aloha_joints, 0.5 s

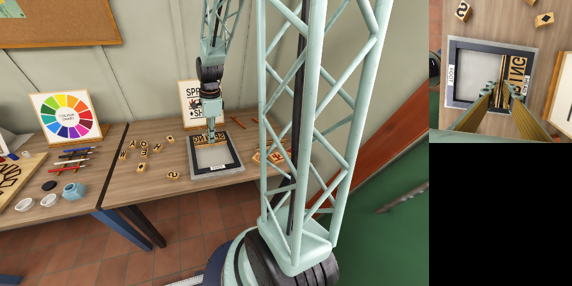R joints 11 18 127 0 34 96, 569 -100 81, 0 0 -100, 96 -29 0, 16. Torso joints 10. Base. Head -29 43. Camera 52 169 584, 64 -36 -68, -49 -87 0
[0.183, 0.316, 2.224, 0.000, 0.601, 1.679, 0.09, 0.010, 0.000, 0.000, 0.000, -0.514, 0.750]

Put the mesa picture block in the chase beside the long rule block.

[0.203, 0.308, 2.231, 0.001, 0.604, 1.650, 0.32, 0.009, 0.000, 0.000, 0.000, -0.512, 0.751]
